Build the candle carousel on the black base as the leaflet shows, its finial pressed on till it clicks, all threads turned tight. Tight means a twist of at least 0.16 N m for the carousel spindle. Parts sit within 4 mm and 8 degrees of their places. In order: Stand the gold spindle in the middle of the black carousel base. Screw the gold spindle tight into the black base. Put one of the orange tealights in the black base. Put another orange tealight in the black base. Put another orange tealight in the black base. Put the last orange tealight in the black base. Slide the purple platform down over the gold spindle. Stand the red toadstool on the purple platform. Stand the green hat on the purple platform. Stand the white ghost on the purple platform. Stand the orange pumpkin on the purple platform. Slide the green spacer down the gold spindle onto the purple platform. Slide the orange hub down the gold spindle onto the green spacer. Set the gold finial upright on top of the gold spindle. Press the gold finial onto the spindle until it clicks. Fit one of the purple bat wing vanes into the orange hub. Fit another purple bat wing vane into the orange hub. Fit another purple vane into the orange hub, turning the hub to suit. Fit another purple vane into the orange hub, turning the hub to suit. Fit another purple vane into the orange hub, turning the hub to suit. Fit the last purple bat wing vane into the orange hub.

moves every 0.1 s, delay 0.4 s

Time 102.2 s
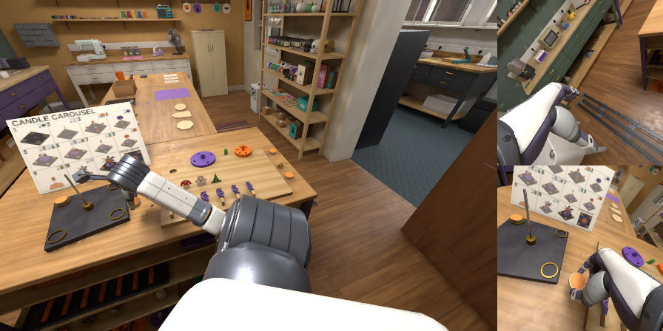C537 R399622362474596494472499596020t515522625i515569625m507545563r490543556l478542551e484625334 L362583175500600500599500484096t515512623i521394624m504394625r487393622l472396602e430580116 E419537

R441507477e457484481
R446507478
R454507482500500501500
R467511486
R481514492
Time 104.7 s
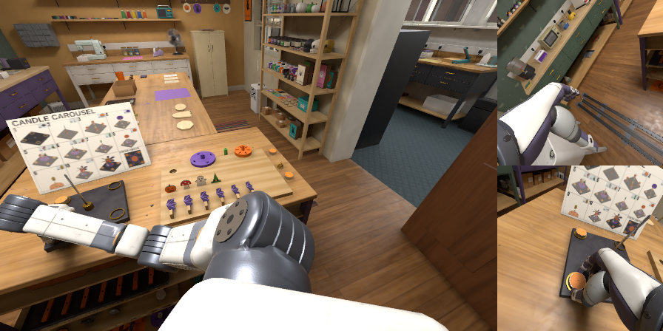C537 R350634342474596490472503596020t514522624i515570625m507545563r490543556l478542551e449614318 L362583175500600500599500484096t515512623i521394624m504394625r487393622l472396602e430580117 E419537

Rt500496500i500504500
Rt500493500i500508499m500499503r500499502l500499502
Rt501493500i500509499m500499506r501497503l500499504
Rt501497500i500505500r500498506l500499503
Ri500501500m500500506r500499503l501499505
R501494500m500500505r500500502l501499504
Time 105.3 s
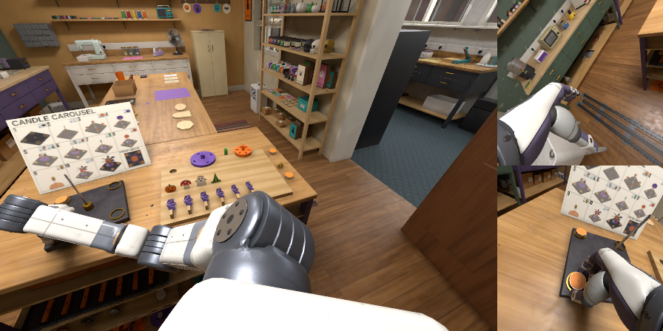C537 R350634342474596490472503596025t514519624i515573626m507545563r490543556l478542551e449614318 L362583175500600500599500484096t515512623i521394624m504394625r487393622l472396602e430580116 E419537

R502484501m500499505r500500502l501499504
R509478504l500500502
R521479509r500500502
R537486515r500500502l500500501
R549491520r500500502e535516522
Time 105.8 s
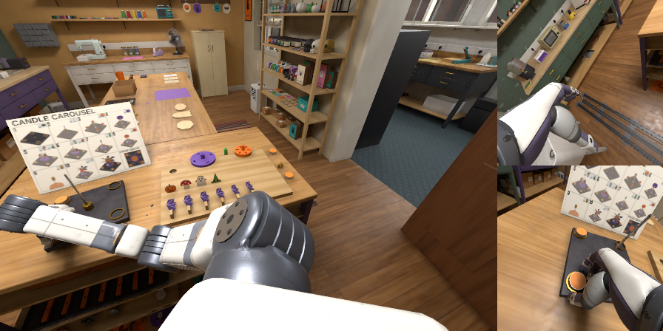C537 R350633342474596489472503596032t515515624i515579625m507544572r490540561l479539558e449614318 L362583175500600500599500484096t515512623i521394624m504394625r487393622l472396602e430580116 E419537

R557495523r500500502e543517524
R560496524
R561496524500500499500r500500501
R562495524
R561495525501500499500
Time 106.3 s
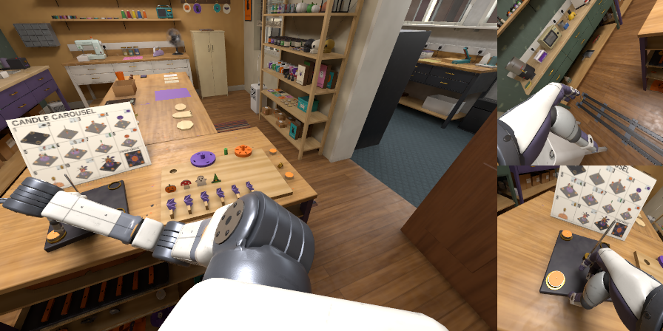C537 R367624349474596490472503596031t515515624i515579625m507543574r490540565l478539560e462619327 L362583175500600500599500484096t515512623i521394624m504394625r487393622l472396602e430580116 E419537

R561496525
R562495525500501500500
R562495524500501500500e552502509
R561495524
R560496524501501499500
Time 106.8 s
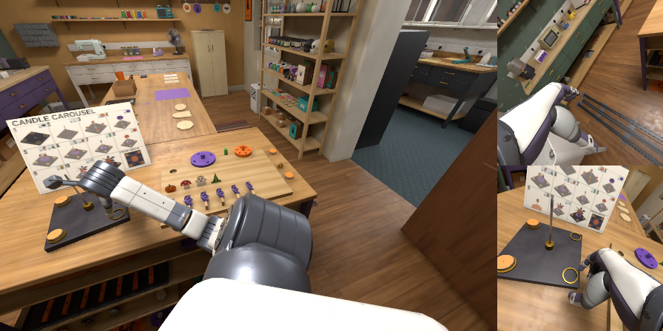C537 R398622361474596491472502596031t515515624i515579625m507543574r490540566l478539560e487625335 L362583175500600500599500484096t515512623i521394624m504394625r487393622l472396602e430580116 E419537

R561496525
R561497524501501499500
R560499524
R561502524
R561503525501501500500
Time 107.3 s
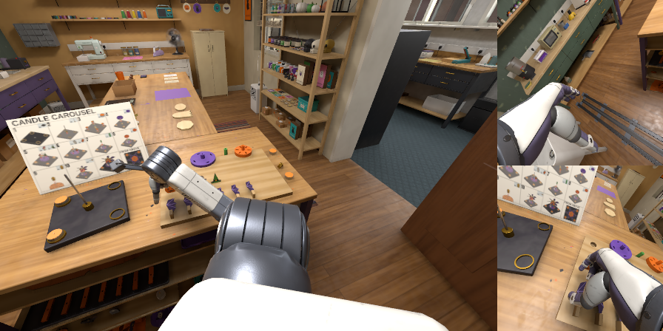C537 R429620373474596492474501596031t515515624i515579625m507543574r490540566l478539560e512627335 L362583175500600500599500484096t515512623i521394624m504394625r487393622l472396602e430580116 E419537

R561505524
R561506524501501500500
R561507524501501499500
R560508524501501499500e528494484
R561509524
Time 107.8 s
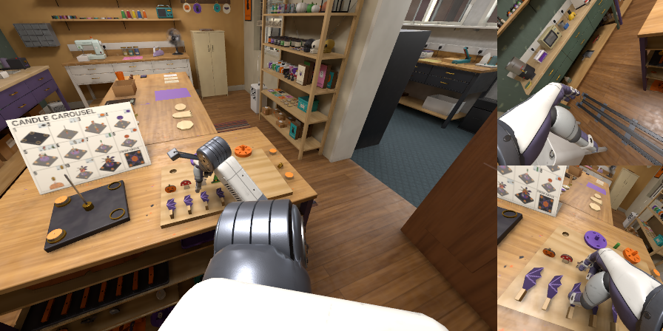C537 R460620386473596493475500597031t515515624i515579625m507543574r490540566l478539560e531628326 L362583175500600500599500484096t515512623i521394624m504394625r487393622l472396602e430580116 E419537

R561508524501501500500
R560508524
R560508524501501500500
R561509525
R560508524
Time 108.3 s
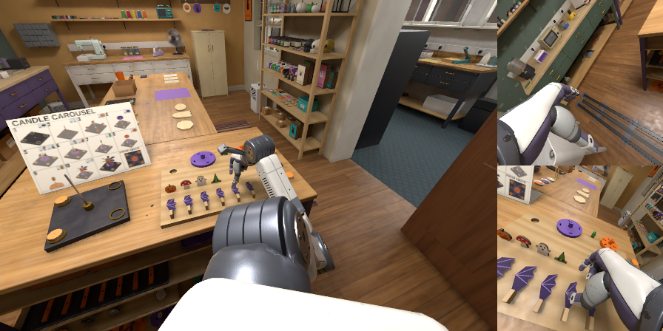C537 R492624398474596495475499597031t515515624i515579625m507543574r490540566l478539560e544625318 L362583175500600500599500484096t515512623i521394624m504394625r487393622l472396602e430580116 E419537

R560507524501501499500
R558507523
R552507520
R543507517
R533505514
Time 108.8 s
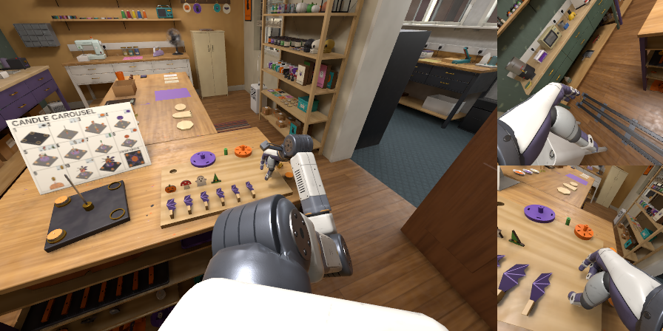C537 R522628410473596496476498597031t515515624i515579625m507543574r490540566l478539560e553619318 L362583175500600500599500484096t515512623i521394624m504394625r487393622l472396602e430580116 E419537

R521503509
R510501504
hold
hold
hold
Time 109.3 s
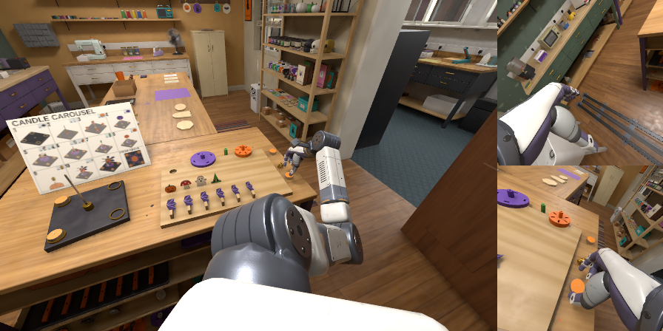C537 R545631420474596496477498597031t515515624i515579625m507543574r490540566l478539560e557613323 L362583175500600500599500484096t515512623i521394624m504394625r487393622l472396602e430580116 E419537

R499508500
R498515500499500500500
R498518500
R498516500
R498513499
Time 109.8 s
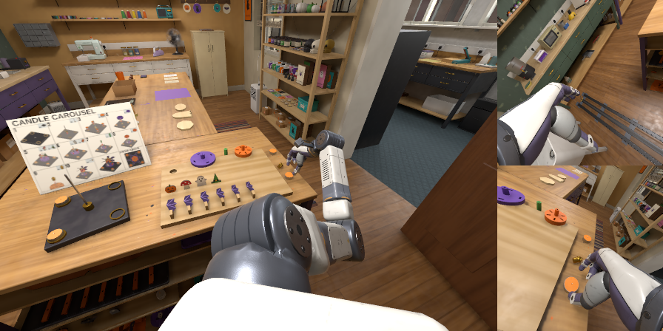C537 R547631420474597497477497597031t515515624i515579625m507543574r490540566l478539560e557613323 L362583175500600500599500484096t515512623i521394624m504394625r487393622l472396602e430580116 E419537

R499509499
R500505500
hold
hold
hold
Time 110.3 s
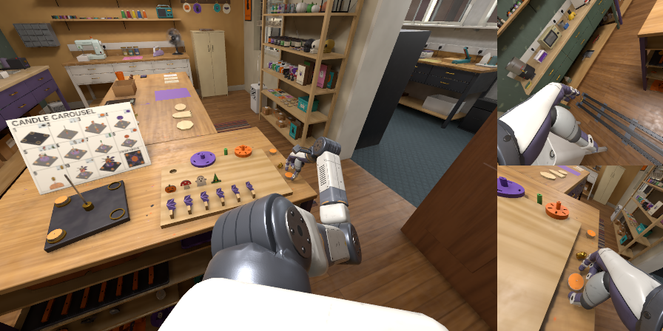C537 R546639420474597496477498597031t515515624i515579625m507543574r490540566l478539560e556616321 L362583175500600500599500484096t515512623i521394624m504394625r487393622l472396602e430580116 E419537

Rt500505500i500495500
hold
Ri500495500
Rt500504500i500496500
Ri500496500
Rt500504500i500496500
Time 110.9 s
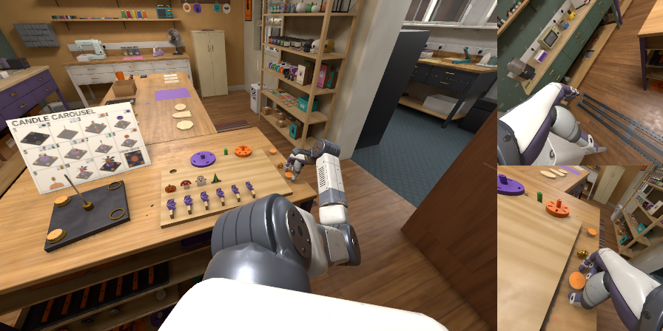C537 R546640420474597496477498597028t515517624i515577625m507543574r490540566l478539560e555616321 L362583175500600500599500484096t515512623i521394624m504394625r487393622l472396602e430580116 E419537

Rt500504500i500496500
Rt500502500i500498500
Rt500506499i500494499m500500498r500500498l501500498
Rt500510498i501489498m500500497r500500497
R500498500t500511498m500500497l501500497
R500494500t501512497i502488497m500500497r500500497
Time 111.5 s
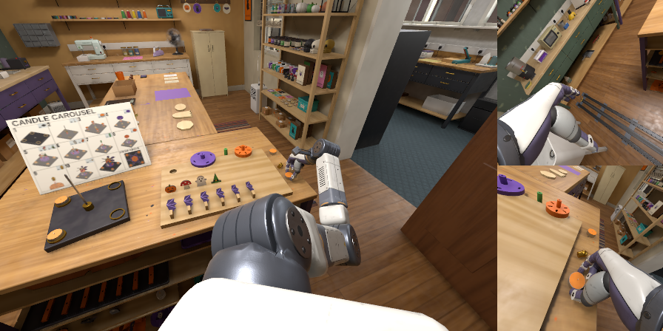C537 R546640420474597496477498597020t515522625i515571626m507543574r490540565l479539559e555616321 L362583175500600500599500484096t515512623i521394624m504394625r487393622l472396602e430580116 E419537

R500489500m500500497r500500497l501500497
R500486500i501488497m500500497
R500487500t501512498m500500497r500500497l500500498
Rm500500497l500500498
hold
Rm500500497r500501498l500501498
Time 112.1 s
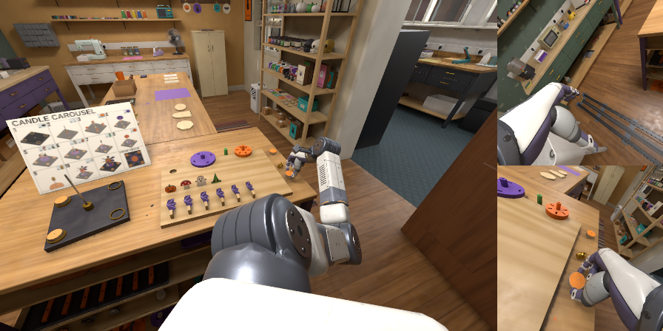C537 R546636420474597496477498597019t515523624i516570625m507543569r490540561l479539555e556615322 L362583175500600500599500484096t515512623i521394624m504394625r487393622l472396602e430580116 E419537

hold
R498498499
R490488499m500501499r499501499l500501499
R480476498
R466468497
R454466495m500501499r500501499l500501499
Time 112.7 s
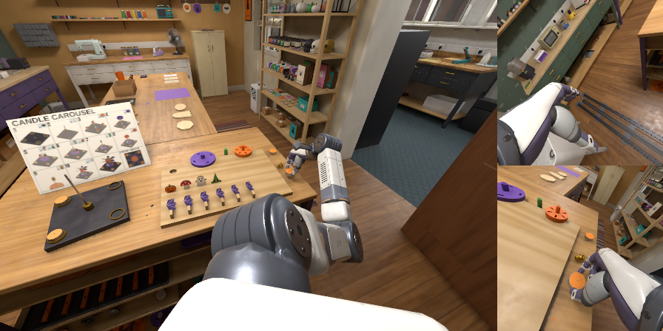C537 R545634420474597496477498597019t515522624i515570625m507543564r490541557l479540552e557614322 L362583175500600500599500484096t515512623i521394624m504394625r487393622l472396602e430580116 E419537

R443470494e488502513
R437478493
R434486493
R433491493
R432495492500499501500
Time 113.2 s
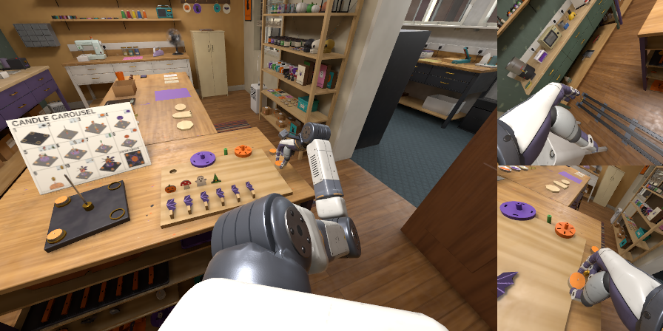C537 R527620418474597496477498597020t515522624i515570625m507545563r490542556l478542551e554614326 L362583175500600500599500484096t515512623i521394624m504394625r487393622l472396602e430580117 E419537

R432498492500498501500
R432502492
R433504493
R433505493500499501500
R433506492
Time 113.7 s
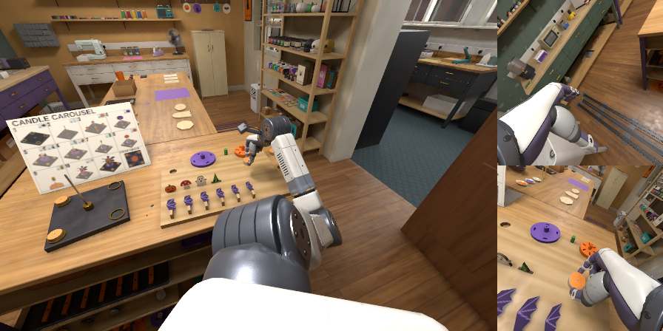C537 R492615414474597496476498597020t515522624i515570625m507545562r490542556l478542551e545616333 L362583175500600500599500484096t515512623i521394624m504394625r487393622l472396602e430580116 E419537

R433505492500499501500
R432504492501499501500e470492522
R432503493e469489523
R432504492501499501500
R433504492
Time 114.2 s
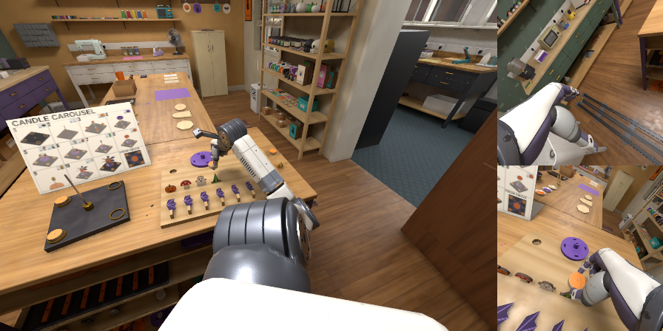C537 R458618410474596495475498597020t515522624i515570625m507545562r490542556l478542551e531615343 L362583175500600500599500484096t515512623i521394624m504394625r487393622l472396602e430580116 E419537

R433505492500499501500
R432507492
R433510492500499501500
R433511492
R433511492500499501500
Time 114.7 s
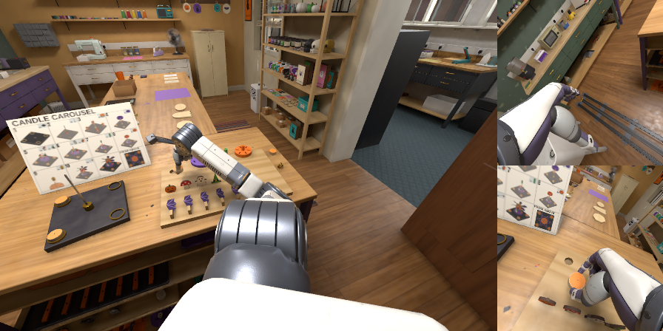C537 R423620406473596496473497596020t515522624i515570625m507545562r490542556l478542551e512610354 L362583175500600500599500484096t515512623i521394624m504394625r487393622l472396602e430580116 E419537

R432509492
R432508491
R437507491501499501500
R445507492
R461511494
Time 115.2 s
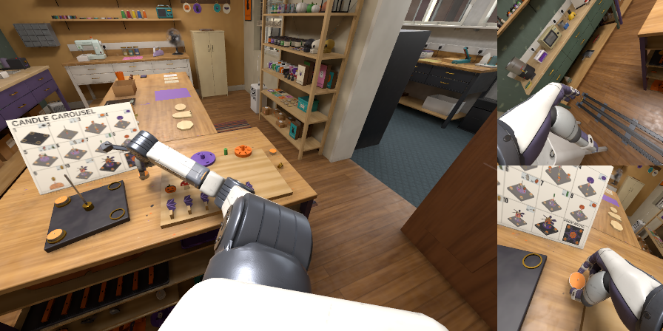C537 R389625403473596495472497596020t515522624i515570625m507545562r490542556l478542551e483607353 L362583175500600500599500484096t515512623i521394624m504394625r487393622l472396602e430580116 E419537

R476514496
R489512498
R497505499
R500501499500500500500
hold
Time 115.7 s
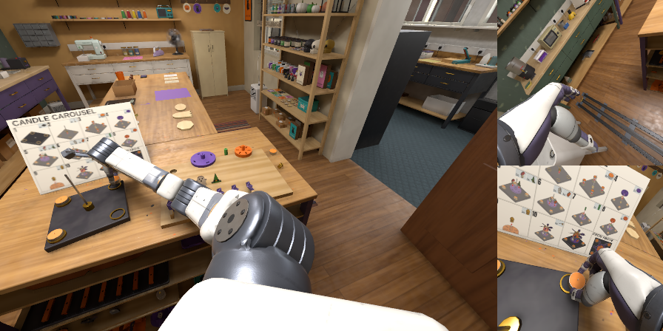C537 R365630400473596496471496596020t515522624i515570625m507545562r490542556l478542551e461601346 L362583175500600500599500484096t515512623i521394624m504394625r487393622l472396602e430580117 E419537

hold
hold
R500501500498500498500t500513498r500501500
R499502500496500497500
R499503500496500497500
R500503500
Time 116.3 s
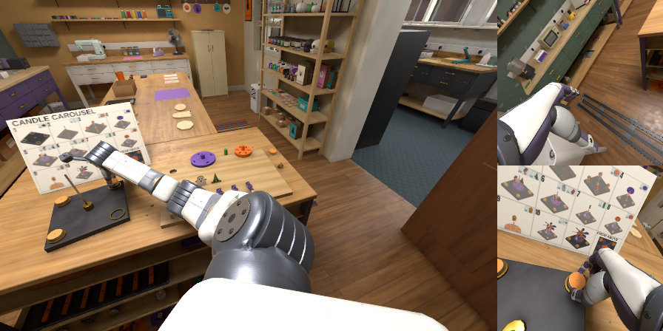C537 R364631400472596496471496596020t515522624i515570625m507545562r490542556l478542551e460602345 L362583175500600500599500484096t515512623i521394624m504394625r487393622l472396602e430580116 E419537

R500503500
R500504500
R500505500
R500504500
hold
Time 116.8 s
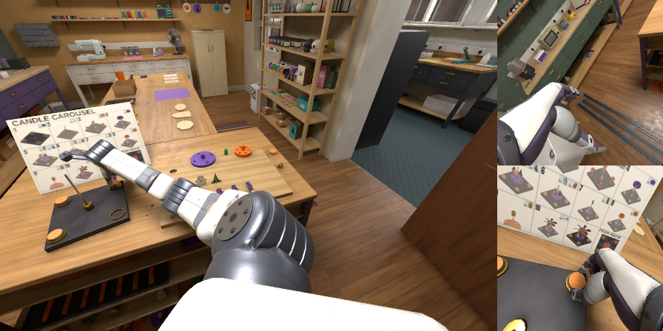C537 R364633399476597491471501596020t514523625i515570625m507545562r490543556l478542551e458599345 L362583175500600500599500484096t515512623i521394624m504394625r487393622l472396602e430580116 E419537

hold
R500502501
hold
hold
Rt500506499i501494499
Rt500499500i500499500
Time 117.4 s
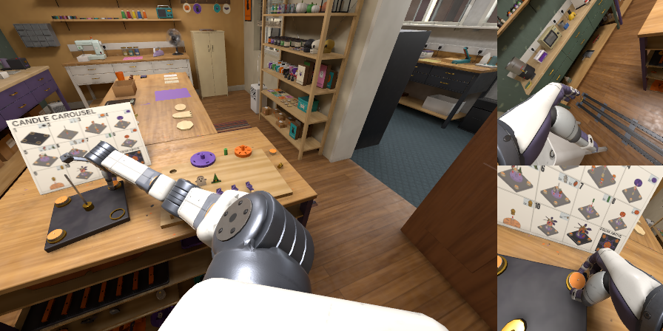C537 R364634400476597492471501596020t514522625i515570625m507545562r490543556l478542551e457600345 L362583175500600500599500484096t515512623i521394624m504394625r487393622l472396602e430580117 E419537

Rt500498500i500502500
Rt500496500i500504500
Rt500492500i500509500m500499503r500499502l500499501
Ri500509500m500499506r500500504l501497503
Rt500496499i500504500m500500507r500499503l500499504
Rt501500499m500500506r500498506l500499503
R500494500t501501500m499500505r500498505l501499505
R502483500m499499504r500499505
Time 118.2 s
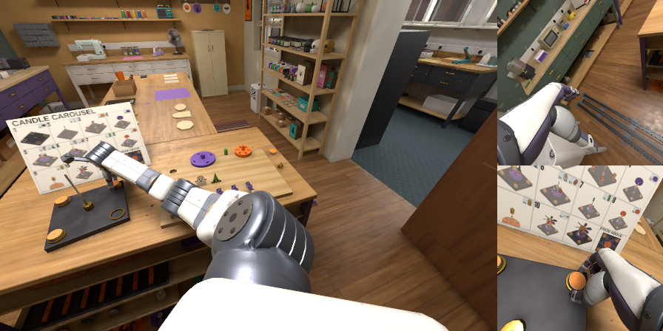C537 R364634400476597491471501596029t514516625i515577625m507544564r490542557l478541551e458600344 L362583175500600500599500484096t515512623i521394624m504394625r487393622l472396602e430580116 E419537

R510477504r500500502l501500504
R524480510r500500502l500500502
R540486516500499499500m500500501
R553491523501499498500
R561493526502499497500e553505524
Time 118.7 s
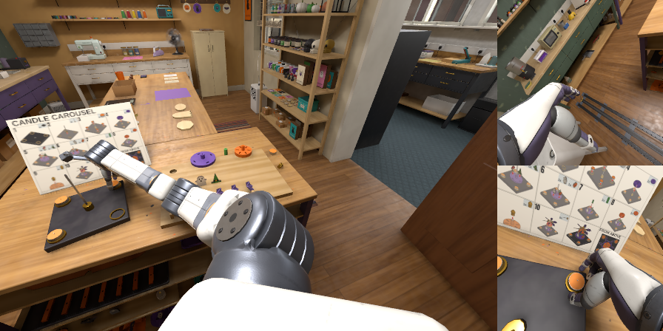C537 R365630400476597492471501596032t515514625i515579625m506544573r490540565l479539558e459599346 L362583175500600500599500484096t515512623i521394624m504394625r487393622l472396602e430580116 E419537

R564494526502498496500
R564493525502498495500
R562492526503497494500
R562492526504497493500
R562493525504497492500
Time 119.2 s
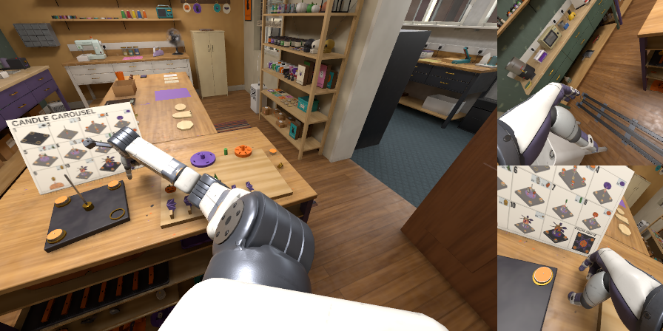C537 R388624410479597494470500596031t515515625i515579625m506543574r490540566l479539560e481602356 L362583175500600500599500484096t515512623i521394624m504394625r487393622l472396602e430580116 E419537

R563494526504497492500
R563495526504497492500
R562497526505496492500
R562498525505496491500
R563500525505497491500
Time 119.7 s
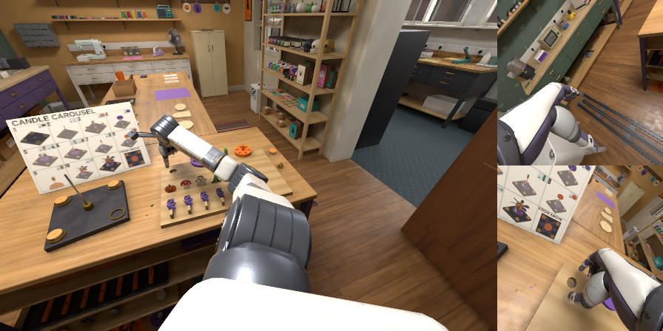C537 R421620423490599499466497594031t515515625i515579625m506543574r490540566l479539560e507598362 L362583175500600500599500484096t515512623i521394624m504394625r487393622l472396602e430580116 E419537

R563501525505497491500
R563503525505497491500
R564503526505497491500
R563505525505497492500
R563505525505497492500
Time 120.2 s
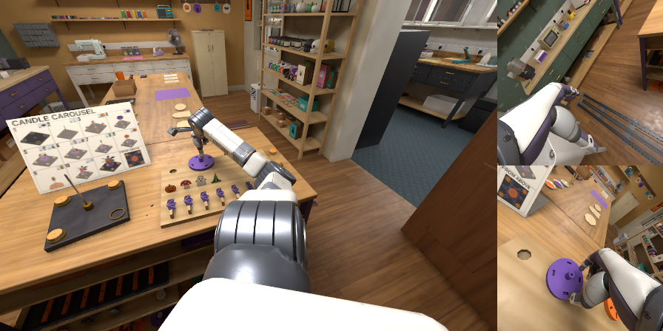C537 R454619436504600507459495591031t515515625i515579625m506543574r490540566l479539560e523598359 L362583175500600500599500484096t515512623i521394624m504394625r487393622l472396602e430580116 E419537

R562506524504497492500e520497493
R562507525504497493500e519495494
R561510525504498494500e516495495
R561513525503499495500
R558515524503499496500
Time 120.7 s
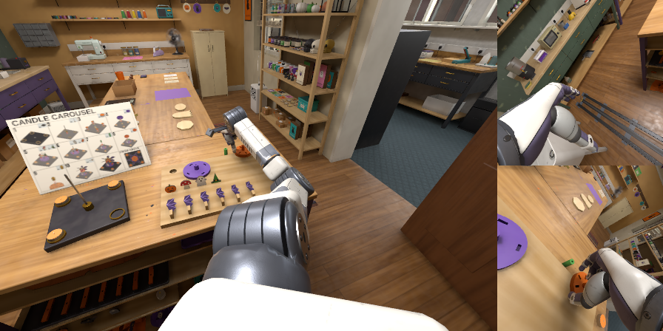C537 R486621449517597516453494588031t515515625i515579625m506543574r490540566l479539560e534599355 L362583175500600500599500484096t515512623i521394624m504394625r487393622l472396602e430580116 E419537

R553516523502499497500
R545515520
R534512515501500499500
R521508509
R509503504
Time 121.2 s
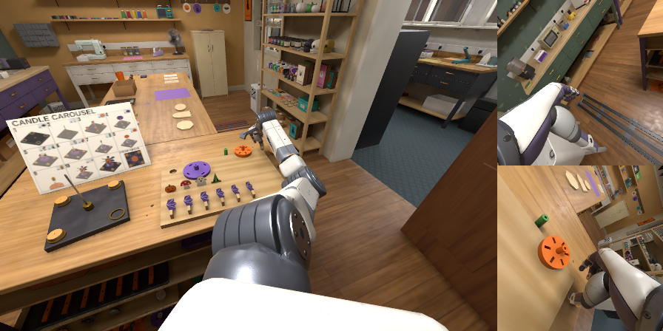C537 R518627462525594522449494586031t515515625i515579625m506543574r490540566l479539560e539596354 L362583175500600500599500484096t515512623i521394624m504394625r487393622l472396602e430580116 E419537

hold
R500500500
hold
R500502500
R501508501
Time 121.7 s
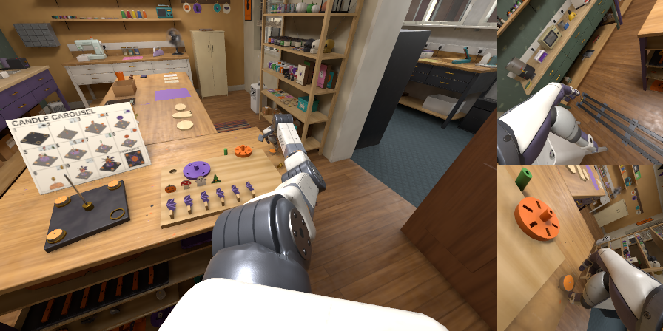C537 R530631468526594522449493586031t515515625i515579625m506543574r490540566l479539560e539593356 L362583175500600500599500484096t515512623i521394624m504394625r487393622l472396602e430580116 E419537

R502514502
R502516502501499499500
R502515502
R502512502
R501509501
